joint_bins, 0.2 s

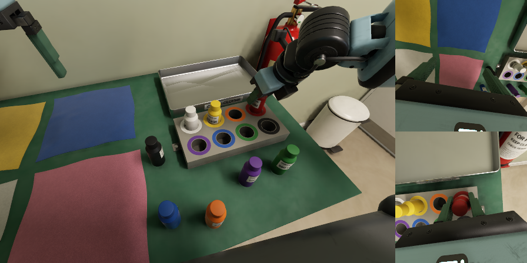R joints 145 58 -109 118 -100 67 -129, 546 -256 73, 41 9 -91, 21 -98 0, 35. L joints 136 38 -73 89 100 -115 55, 537 227 221, 0 0 -100, 0 -100 0, 110. Torso joints 296. Base. Head -12 52. Camera 221 -16 389, 60 -13 -79, -21 -98 0

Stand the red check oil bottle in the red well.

124 128 127 129 123 125 130 55 128 128 128 128 128 128 128 255 128 128 128 128 128 128
